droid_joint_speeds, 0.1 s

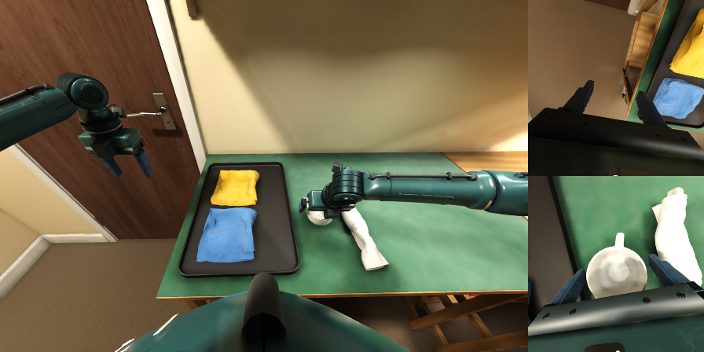R joints 84 47 -105 116 52 -68 -100, 471 -177 845, 41 0 -91, -1 -100 -1, 110. L joints 89 60 -81 89 89 -99 -151, 491 360 984, 0 2 -100, -2 -100 -2, 75. Torso joints 373. Base. Head 0 42. Camera 113 0 1308, 74 0 -67, 0 -100 0

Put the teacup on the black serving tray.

[0.00, 0.00, 0.00, 0.00, 0.00, 0.00, 0.00, 0.06, 0.00, 0.00, 0.00, 0.00, 0.00, 0.00, 0.00, 0.32, 0.000, 0.000, 0.000, 0.00, 0.00, 0.00]
